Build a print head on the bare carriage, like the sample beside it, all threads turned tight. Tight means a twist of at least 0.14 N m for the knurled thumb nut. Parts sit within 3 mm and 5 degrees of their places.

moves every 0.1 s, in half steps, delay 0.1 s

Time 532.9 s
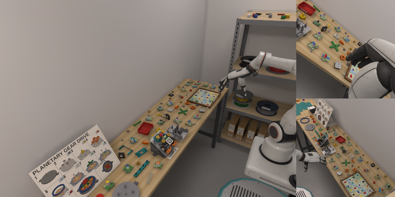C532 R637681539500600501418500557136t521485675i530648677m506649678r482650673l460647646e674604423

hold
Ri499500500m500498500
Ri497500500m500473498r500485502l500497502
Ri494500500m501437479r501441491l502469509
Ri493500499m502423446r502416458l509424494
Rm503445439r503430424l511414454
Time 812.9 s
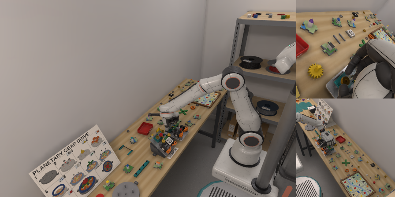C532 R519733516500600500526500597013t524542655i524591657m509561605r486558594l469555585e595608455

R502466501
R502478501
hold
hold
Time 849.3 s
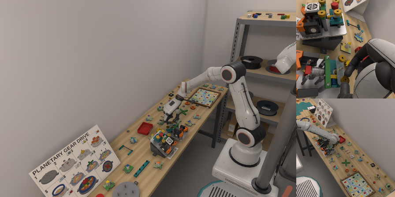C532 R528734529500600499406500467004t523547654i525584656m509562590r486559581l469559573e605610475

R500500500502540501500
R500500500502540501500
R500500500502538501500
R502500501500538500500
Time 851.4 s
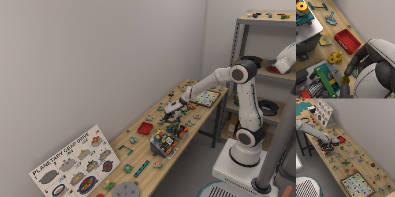C532 R528734529500600500401500516010t522544655i525587656m509564589r485561579l468560572e610605465

Ri500501500r501500500l499500500
Rt501500500i500501500m500499503r501499502l500499502
R502498501500498500500m500499508l501497506
R502498501500482500500t502501500m500499508r499497509l501498505
R500500500499464502500m500500509r499498506l501498507
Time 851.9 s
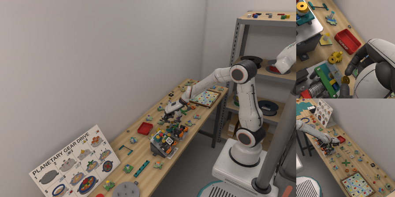C532 R528734529500600500401500514011t523544654i525589656m509563594r487560581l469558576e610606466

R497500501499444502500m499500508l501500504
R500500500500430500500m500500503r500500503
R502498501498434499500m500500503l501500502
R500498500496450499500m500500502r500500503
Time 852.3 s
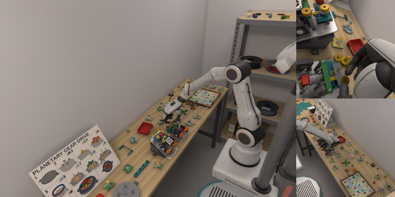C532 R528734529500600501405500470011t524544655i525589656m509563602r486558588l469557581e604610476

R500498500498472499500r500500503l500499502
Rm500500502r500500503
Rr500500503l500499501
Rr500499502l501499501
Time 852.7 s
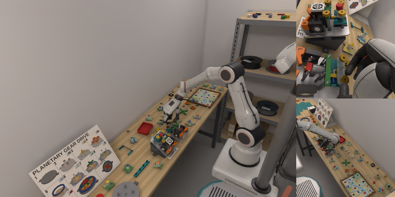C532 R527734529500600500412500453010t524544655i525589656m509562604r486558592l469556583e602612479

Rt500502500i500498500m500500501l501499501
Rt500505500i500495500
hold
Rt500499500i500495500
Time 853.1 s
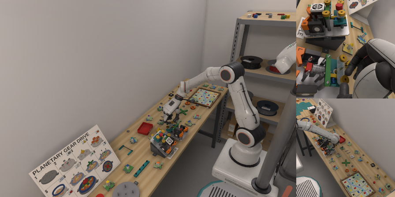C532 R527734530500600500411500454006t524546655i525586657m509562605r486557594l470555584e602612479

R501500496t501502499i501497499
Rt502510495i502490495m500500497r500501497l500501497
Rt502518492i503484491m500499495r500500496l501501496
Rt503520491i504482490r500500496
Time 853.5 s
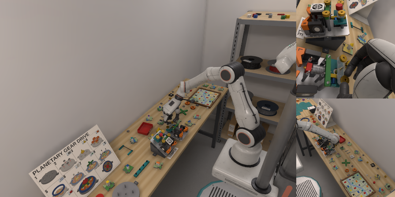C532 R527734529500600500411500454004t524547654i525584656m509562602r486557591l470556582e602612479

Rt503521491i504482490m500500495r500500496l501501496
Rm500500495r500500496
Rr500501496l501501497
Ri501481490m500500496r500501496l500501497
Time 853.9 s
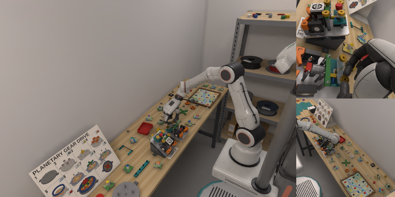C532 R527734530500600500411500454003t524548654i528584656m509561596r486557586l470557578e602612479

Rm500500496r500501496l500501497
hold
R501500496499500502500m500501496r500501497l500501497
R501500496499514502500
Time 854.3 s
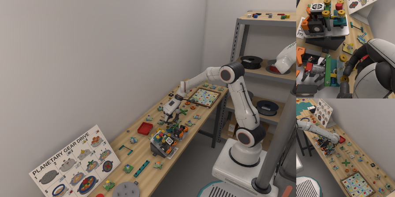C532 R527734530500600500411500454004t524548654i528584657m509562592r486558582l469558574e603612479

R501500498500532500500m500502498r499502498l500501498
R503500499500542500500
R503500497500542500500
R501500496502542501500t506520491m500501499r500502499
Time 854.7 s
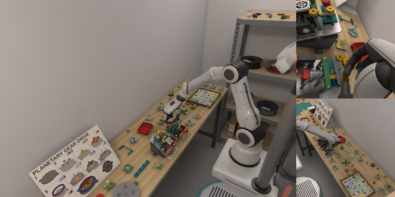C532 R528734530500600499402500480004t521548654i528583656m509564590r486560580l469559572e606609473

R501500498502542501500
R501500498502542501500
R503500499502542501500
R501500498502528501500
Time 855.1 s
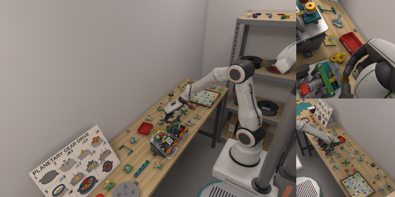C532 R528734530500600499401500511004t521548654i529583656m509564589r486561580l469559572e609606467

R501500498
Rt509520490
hold
Rt507516493i500484491
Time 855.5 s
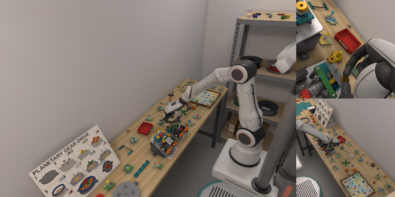C532 R528734530500600500401500516004t521548654i529583656m509564589r486561580l469559572e610605465

Rt503506498i500494497
Rt499500500i501500500
Rt499499500i501501500
Rt500499500i501502500
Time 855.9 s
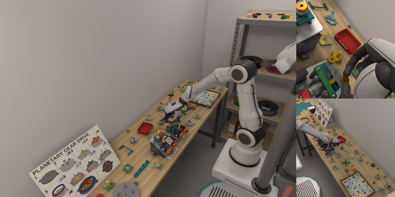C532 R528734530500600500401500516007t520546654i528584657m509564589r486561580l469559572e610605465

Rt500498500i500502500
Rt501497500i501503500
hold
hold
Rt502500500i498502500m500498507r500500504l500499502
